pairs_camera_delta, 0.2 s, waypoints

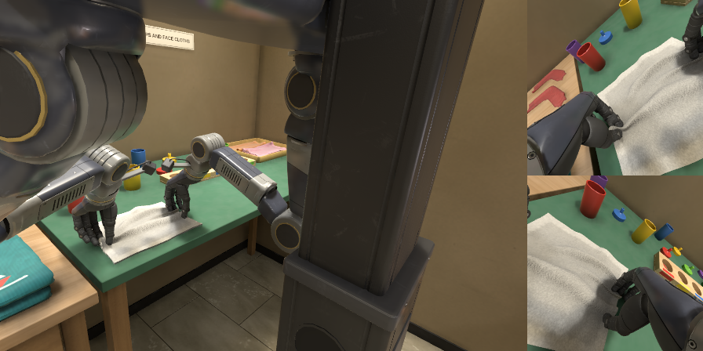R -250 105 858, -6 96 27, -77 -21 60, 45, tips 16 20 124, 21 78 125, 4 82 125, -13 75 122, -28 76 109. L -374 150 703, 3 95 30, 76 17 -62, 4, tips 12 -38 125, 21 -53 126, 4 -62 125, -13 -50 122, -27 -53 109. Base. Camera 417, 7 -94 -33

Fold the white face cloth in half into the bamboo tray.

R: position x=+3 y=+1 z=-2 rotation rx=-0.3 ry=+0.1 rz=-0.3 grip=-1 thumb thumb_x=+0 thumb_y=-1 thumb_z=+0 index index_x=+0 index_y=-1 index_z=+0 middle middle_x=+0 middle_y=-4 middle_z=+0 ring ring_x=+0 ring_y=+0 ring_z=+0 little little_x=+0 little_y=-1 little_z=+0 | L: position x=+0 y=+1 z=+1 grip=-4 thumb thumb_x=+3 thumb_y=-3 thumb_z=-1 index index_x=+0 index_y=+6 index_z=-2 middle middle_x=+0 middle_y=+0 middle_z=+0 ring ring_x=+0 ring_y=+0 ring_z=+0 little little_x=+0 little_y=+0 little_z=+0 | base forward=+0 left=+0 turn_left=+0.0
